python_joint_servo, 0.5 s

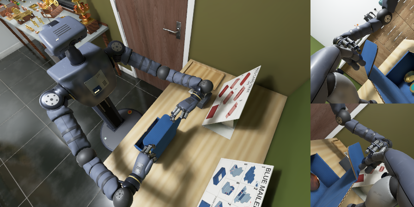R joints 58 18 -15 58 99 -103 -80, 600 -127 232, 1 57 -82, -28 79 55, 68, tips 15 5 124, 24 88 126, 7 88 126, -10 40 66, -21 39 60. L joints 61 21 -25 57 108 -99 -81, 601 116 236, 0 -58 -81, 29 78 -56, 67, tips 15 -6 124, 24 -88 125, 6 -88 125, -10 -40 66, -21 -39 60. Torso joints 660. Base. Camera 778 -205 969, -39 37 -84, 79 60 -9
right.servo_j([1.018, 0.319, -0.265, 1.014, 1.736, -1.802, -1.393])
right.gripper.move(0.068)
right.move_thumb(0.015, 0.005, 0.124)
right.move_index(0.024, 0.088, 0.126)
right.move_middle(0.007, 0.088, 0.126)
right.move_ring(-0.010, 0.040, 0.066)
right.move_little(-0.021, 0.039, 0.060)
left.servo_j([1.068, 0.374, -0.444, 0.987, 1.890, -1.721, -1.420])
left.gripper.move(0.067)
left.move_thumb(0.015, -0.006, 0.124)
left.move_index(0.024, -0.088, 0.125)
left.move_middle(0.006, -0.088, 0.125)
left.move_ring(-0.010, -0.040, 0.066)
left.move_little(-0.021, -0.039, 0.060)
torso.move(0.660)
base.move(0.000, 0.000, 0.000)

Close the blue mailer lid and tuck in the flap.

right.servo_j([0.951, 0.322, -0.251, 1.035, 1.723, -1.756, -1.417])
right.move_thumb(0.015, 0.006, 0.124)
right.move_middle(0.007, 0.089, 0.126)
left.servo_j([1.000, 0.380, -0.431, 1.005, 1.875, -1.677, -1.448])
left.move_ring(-0.010, -0.041, 0.066)
left.move_little(-0.021, -0.039, 0.059)
